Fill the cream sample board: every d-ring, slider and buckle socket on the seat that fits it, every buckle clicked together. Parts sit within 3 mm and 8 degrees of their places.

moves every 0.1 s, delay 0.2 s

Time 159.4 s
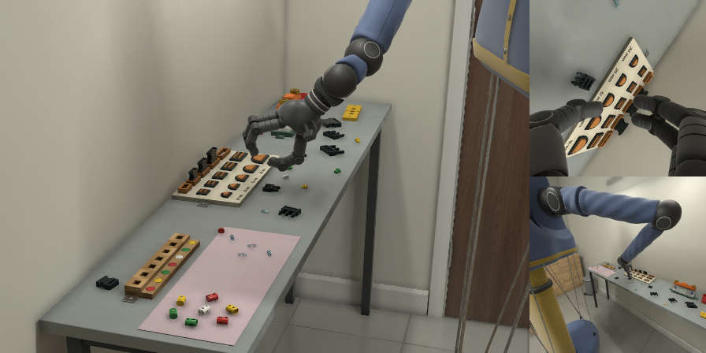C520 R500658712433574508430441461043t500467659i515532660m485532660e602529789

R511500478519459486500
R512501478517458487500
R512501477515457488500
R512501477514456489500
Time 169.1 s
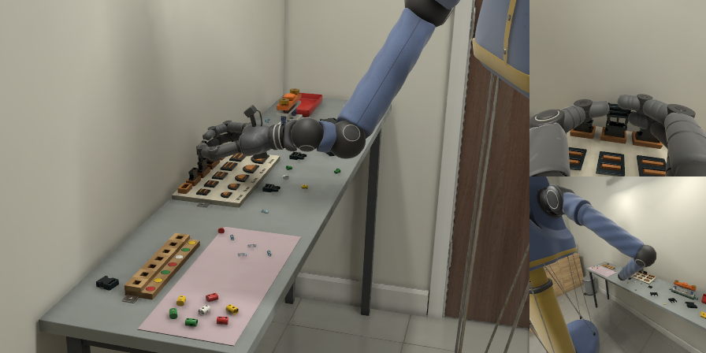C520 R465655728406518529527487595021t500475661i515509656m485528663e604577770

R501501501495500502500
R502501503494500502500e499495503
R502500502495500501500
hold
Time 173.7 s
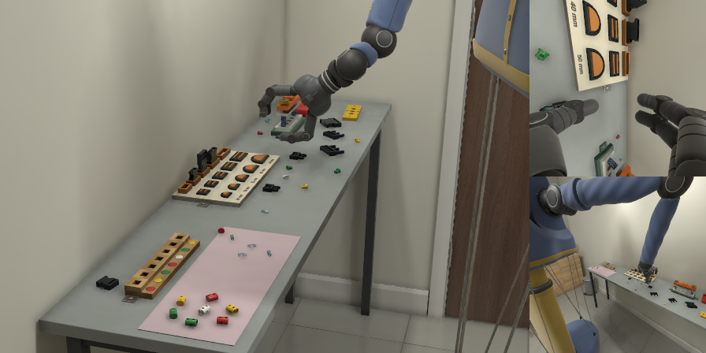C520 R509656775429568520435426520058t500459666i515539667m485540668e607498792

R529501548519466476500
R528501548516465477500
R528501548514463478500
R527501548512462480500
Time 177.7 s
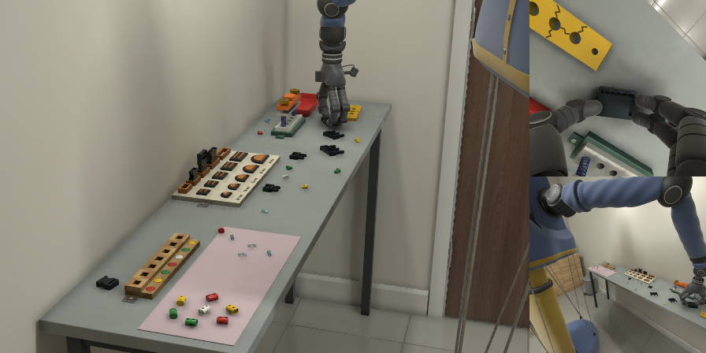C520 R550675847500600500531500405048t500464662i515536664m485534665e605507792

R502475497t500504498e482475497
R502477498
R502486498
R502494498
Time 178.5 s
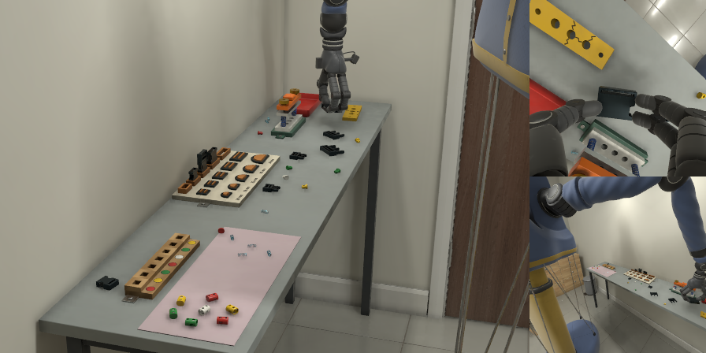C520 R550665848500600500531500405047t500465662i515535664m485534664e596491791

hold
R502496497
R502495497
hold
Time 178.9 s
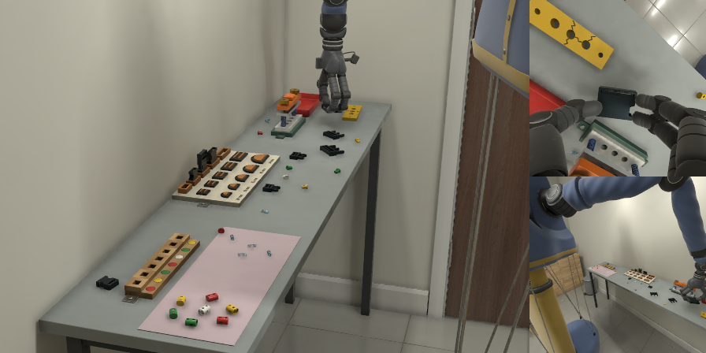C520 R550665847500600500531500405047t500465662i515535664m485534664e596491791

hold
hold
R501492495500498500500
R499484489501494500500
R493473475501484501500
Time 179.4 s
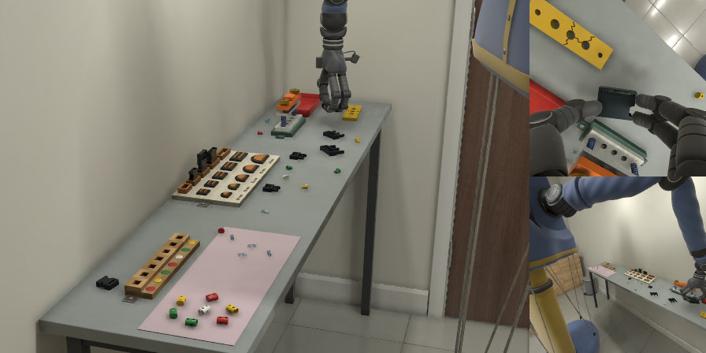C520 R550665847500600500531500405047t500465662i515535664m485534664e596490790

R488467460500474501500
R485472449500465500500
R483485443500461500500
R484498442500461500500e471489489
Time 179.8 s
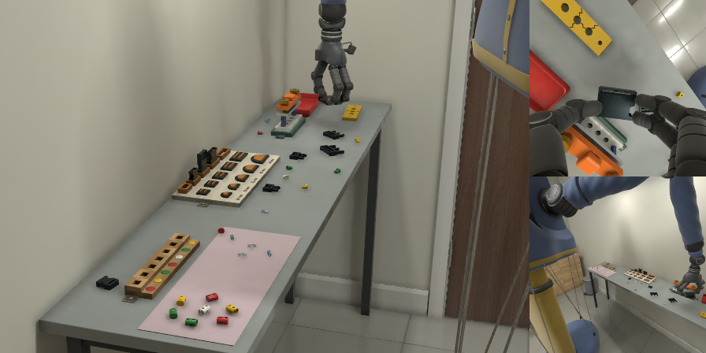C520 R547655837499600501552501415047t500465662i515535664m485534664e589474787

R484508445500462500500e471500491
R488521457500470500500e480517498
R492531470499480500500e491532505
R497535484499489500500e500541509
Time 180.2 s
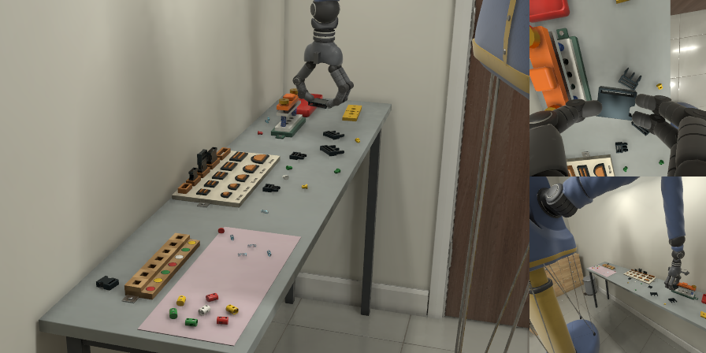C520 R540654812499600502591502459047t500465662i515535664m485534664e576465781

R500533494500496501500e515543513
R502523498e525536514
R502510499e520525510
R501502499e510515505
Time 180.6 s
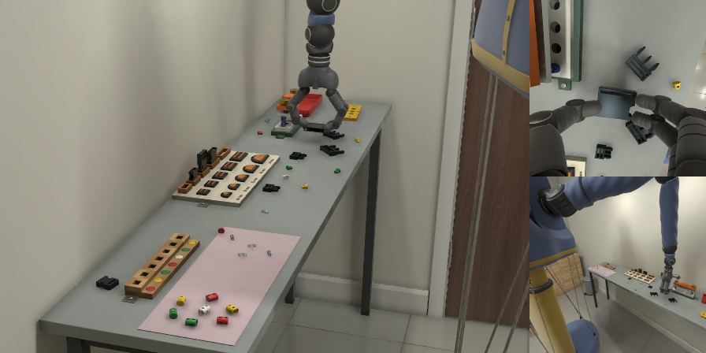C520 R537669804499600502598502479047t500465662i515535664m485534664e575479784

Re506510503
hold
hold
hold
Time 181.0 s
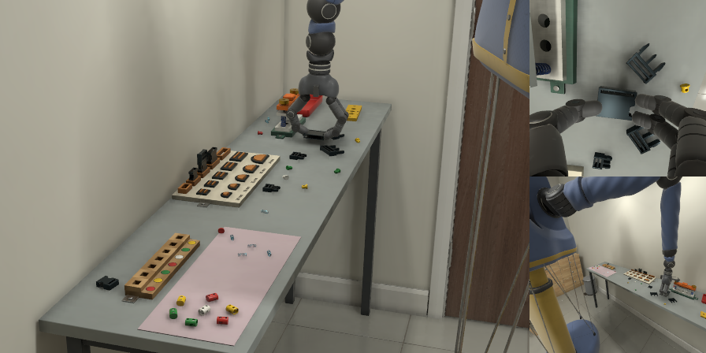C520 R537673804498600502598502478047t500465662i515535664m485534664e580484786

hold
R501498499
R501499499
hold
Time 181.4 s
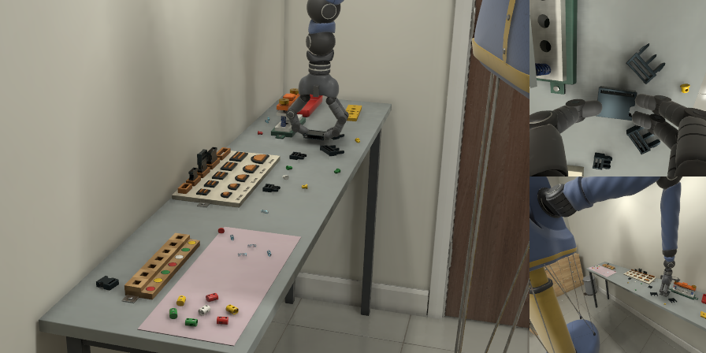C520 R537673804498600502598502478047t500465662i515535664m485534664e580484786

hold
R500497499
hold
R501499499
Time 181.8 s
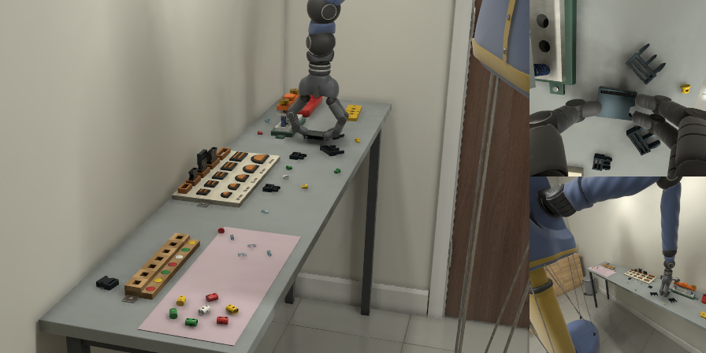C520 R537673804498600502598502478047t500465662i515535664m485534664e580485786

R501502499e509514504
R501504499e515519506
R501504498e516519506
R501503498e514517505
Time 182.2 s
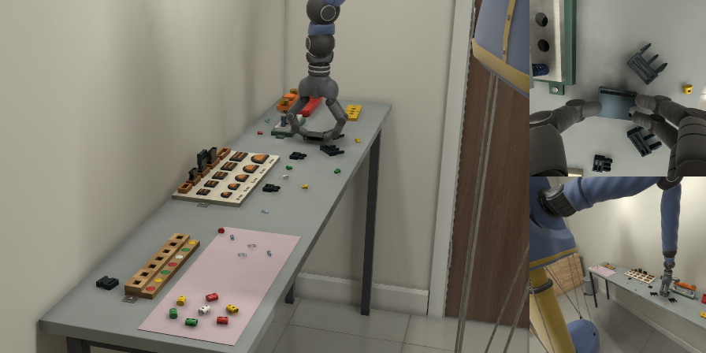C520 R537674804498600502598502478047t500465662i515535664m485534664e581486787

hold
hold
hold
hold
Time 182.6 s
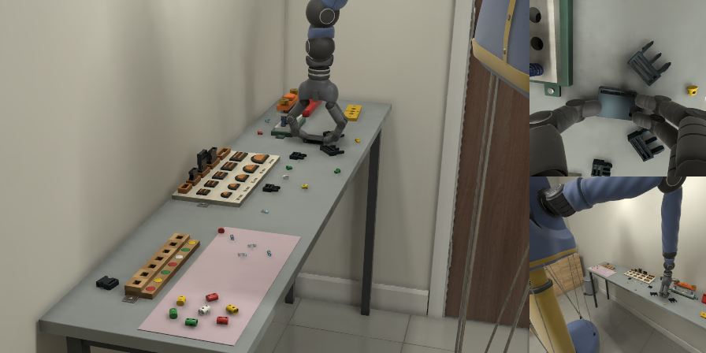C520 R537676804498600502598502478047t500465662i515535664m485534664e586490788

Ri500496498m500499499
Rt500501500i500499500m500499500
Rt500499501i500501502m500501502
Rt500499502i500502504m500502504
hold
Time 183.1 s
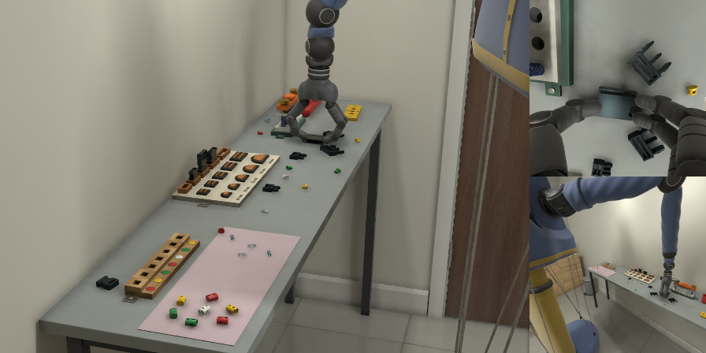C520 R537676804498600502598502478048t500464662i515536664m485534663e586490788

Rm500500501
R502496499i500499500
R501492499499500499500
R499485499499501499500t500499501
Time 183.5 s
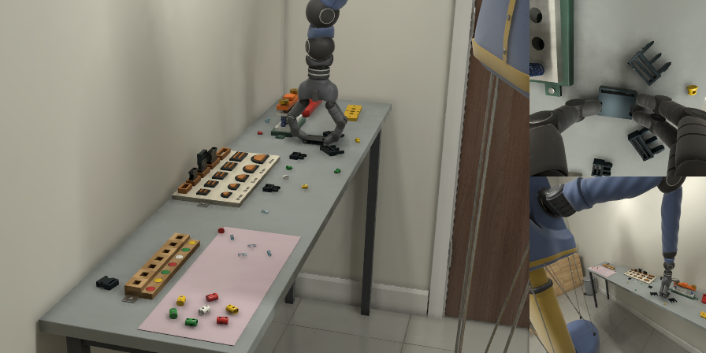C520 R537676804498600502598502478051t500463664i515538667m485536667e586490788

R497474499499504499500t500498502i500500499m500501500
R496468499499505499500t500497502i500501500m500503501
R497477499500504499500t500497502i500502501
Rt500498501i500502501m500503501
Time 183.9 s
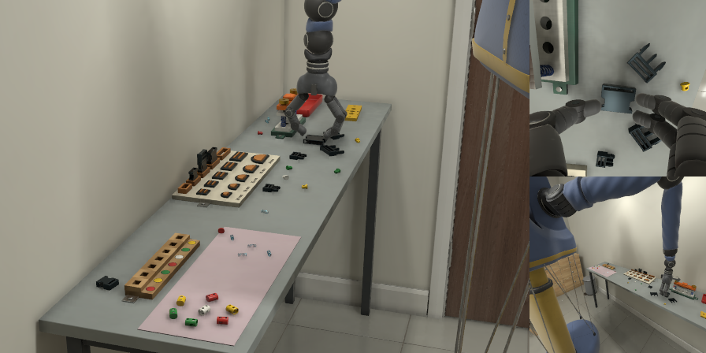C520 R536670804499600500597501475051t500463665i515537667m485535667e584484787

R501499499499501500500
Rt500499500
R501498499500500500500m500501500
hold
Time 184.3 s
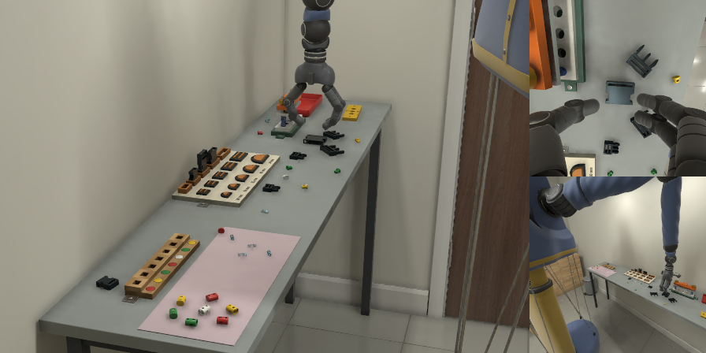C520 R535665804500600500596500472056t500460666i515539668m485538668e582479786

hold
hold
hold
R501498499
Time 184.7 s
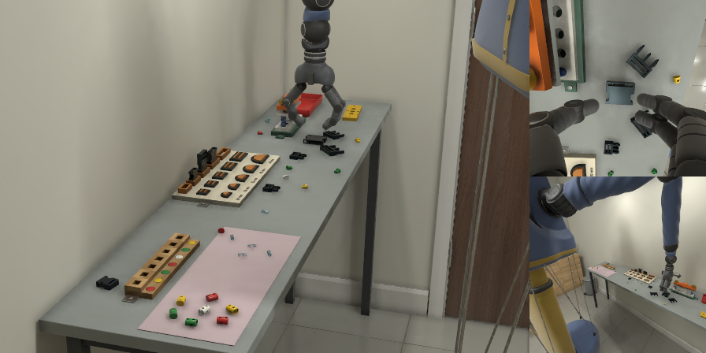C520 R535665804500600500596500471057t500459666i515539668m485539668e582479786

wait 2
R502502500
R504508501
R506515502
R505519503e510530506
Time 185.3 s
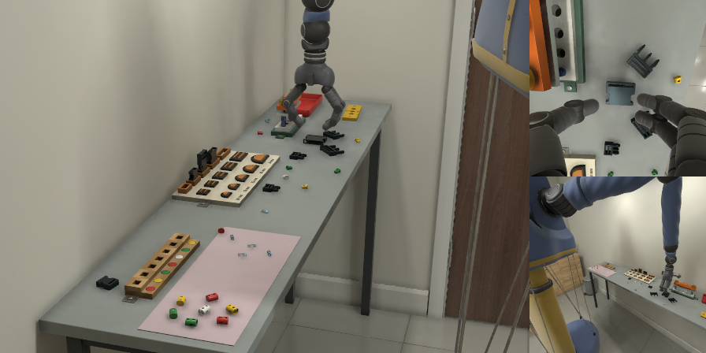C520 R535666804500600500596500472057t500459666i515539668m485539668e583480786

R504516501
R502509500t500502498i500499498m500499498
R501504498t500503499i500499500m500498500
R501501498t500501498i500499498m500499498
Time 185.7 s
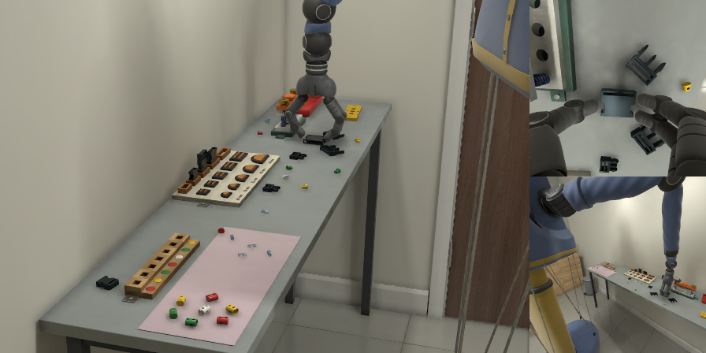C520 R536674806500600500596500472057t500459666i515539668m485539668e586489788

R502499499t500502499i500499500m500499500
Rt500504498i500497499m500497499
Rt500506499i500495500m500496500
Rm500495499
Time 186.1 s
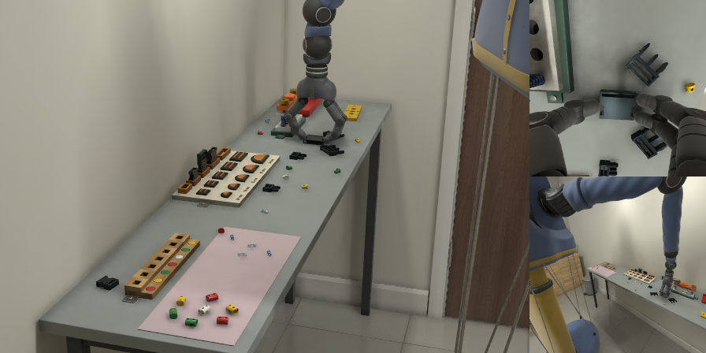C520 R536675805500600500596500472054t500461664i515538666m485538666e587491789

Rt500505499i500495499
Rt500505498i500495498
R501497499
Rm500497499
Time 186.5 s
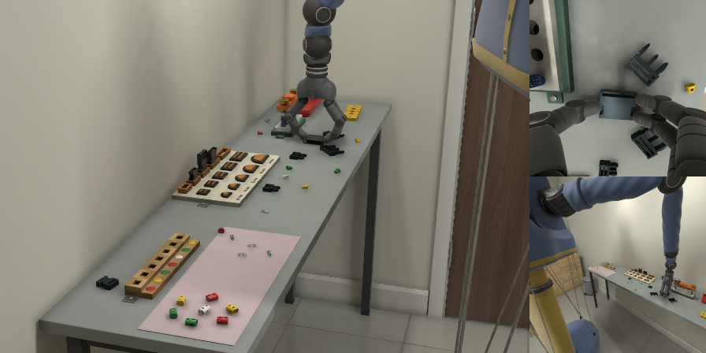C520 R536675806500600500596500472051t500463664i515537666m485536666e587491789

R501496499t500500499i500499500m500501500
Rt500499500
R501495498i500500499m500502499
R502495498i500499499m500500499
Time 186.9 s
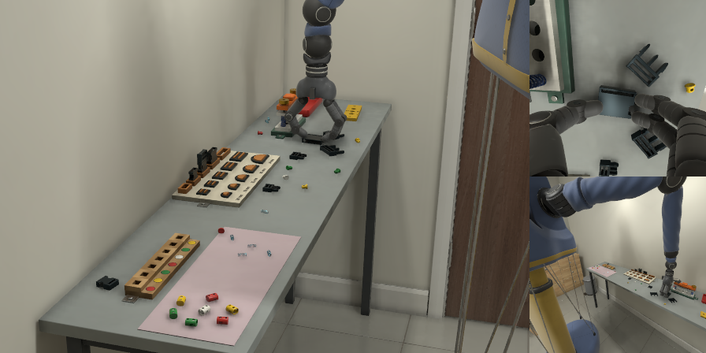C520 R536675806500600500596500471046t500466662i515535665m485533665e587491789

R501493498t500501499i500499498m500499498
R500489498t500502496i500498495m500498495
R498481497t500502496
R498477497i500498497m500499497
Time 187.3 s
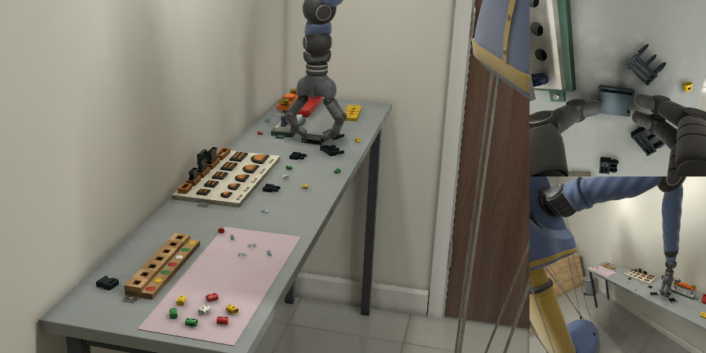C520 R536673805500600500596500471046t500465662i515534664m485534664e586489788

R498480497
R500487497500501500500t500499500
Rt500501500
Rt500501500
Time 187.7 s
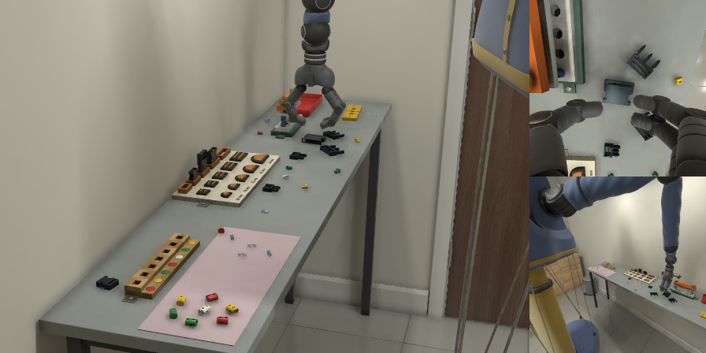C520 R535666804500600500596500471043t500467658i515532660m485532660e583481786

Rt500501500
hold
Rt500497500i500502500m500502500
R501496500500497500500t500494506i500511512m500510512
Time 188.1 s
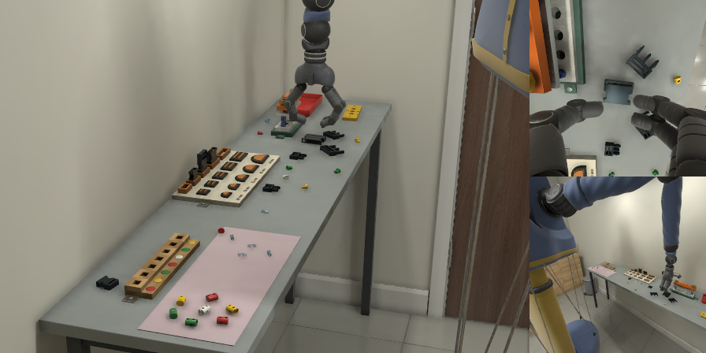C520 R535665805500600500596500471042t500467658i515532660m485532660e583480786

R500495502500494500500t500489512i500508511m500507511
R499496503500493500500t500490512
R499498502500494500500i500503504m500503504
R501499501500496500500
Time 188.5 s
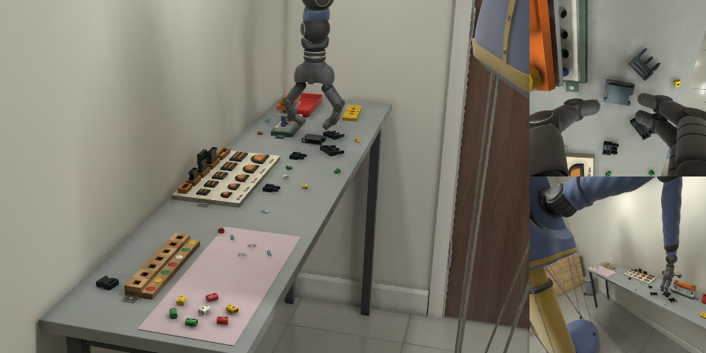C520 R534664805500600500597500476059t500459667i515541670m485540670e582479786

R502499500t500497502
Rt500501500
Rt500503498
Rt500503498
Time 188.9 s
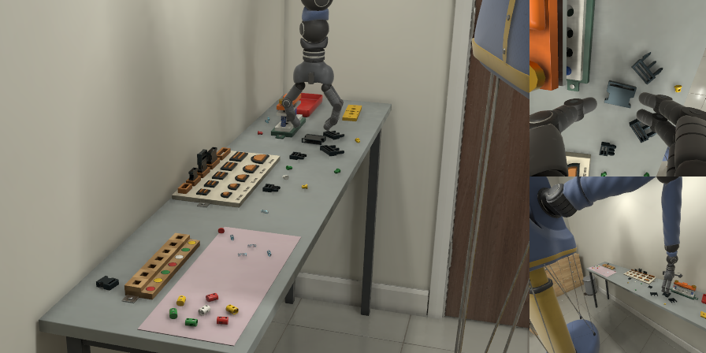C520 R534665806500600500598500481067t500454673i515543673m485543673e581479786

R502501500t500500499
R503505500
R504511500
R504516501
